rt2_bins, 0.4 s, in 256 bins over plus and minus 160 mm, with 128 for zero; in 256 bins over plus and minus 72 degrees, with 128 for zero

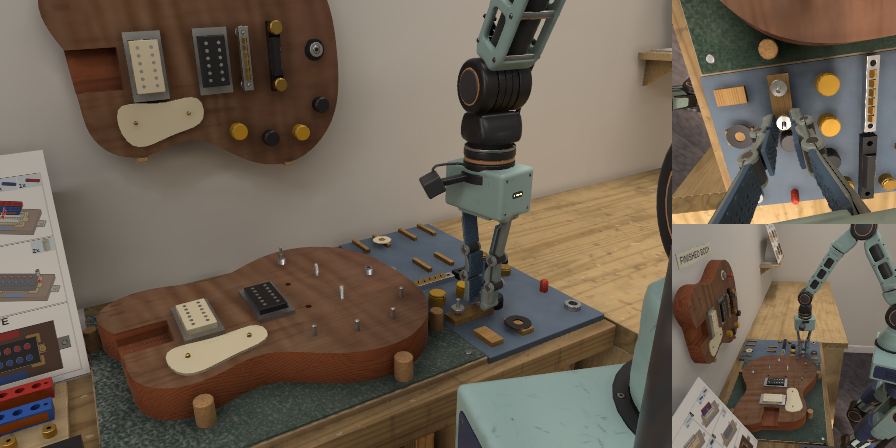R 428 9 46, 0 0 -100, 90 44 1, 16. Base. Camera -209 281 412, 93 -11 -36, -13 -99 -5

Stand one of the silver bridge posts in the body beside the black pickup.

0 128 136 164 128 128 126 235 128 128 128
